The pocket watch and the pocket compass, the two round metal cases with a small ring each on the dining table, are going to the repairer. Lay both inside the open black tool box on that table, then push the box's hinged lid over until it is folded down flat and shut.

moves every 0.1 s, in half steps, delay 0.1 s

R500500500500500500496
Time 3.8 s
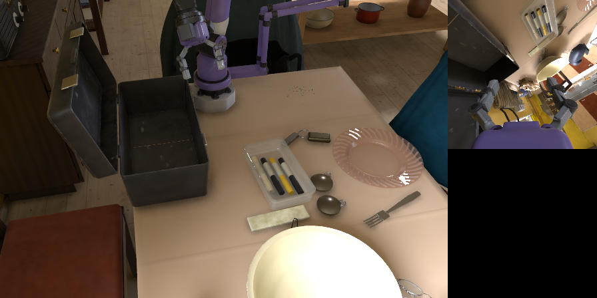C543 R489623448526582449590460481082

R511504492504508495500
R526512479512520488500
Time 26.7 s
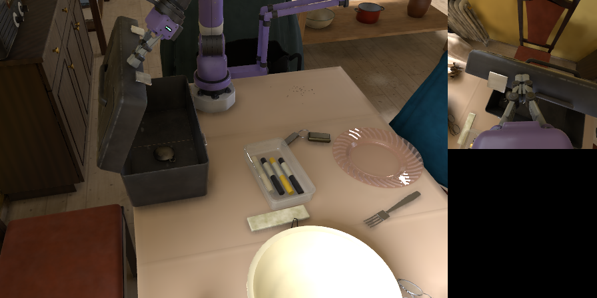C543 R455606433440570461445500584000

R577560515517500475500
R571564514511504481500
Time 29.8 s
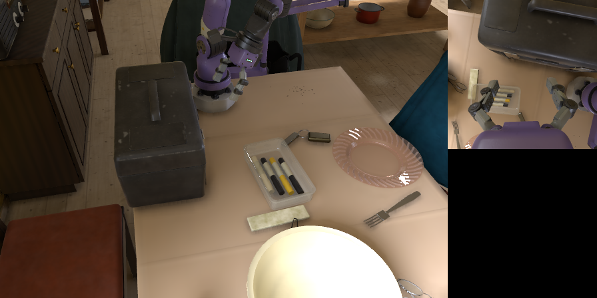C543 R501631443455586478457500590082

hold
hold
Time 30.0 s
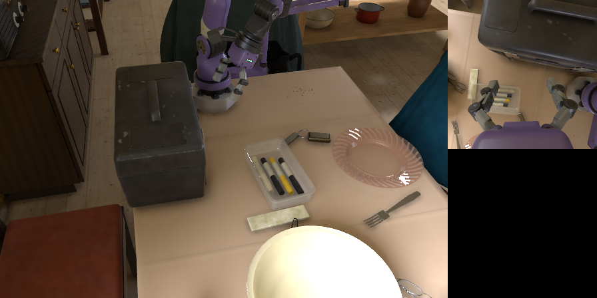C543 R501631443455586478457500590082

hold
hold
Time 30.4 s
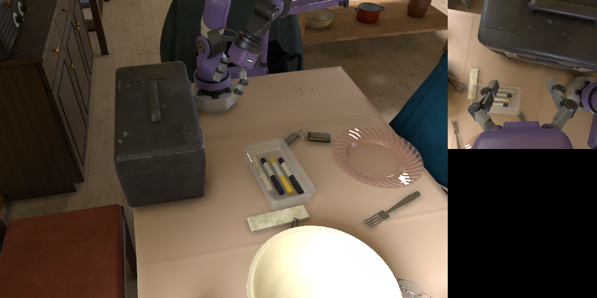C543 R501631443455586478457500590082

done
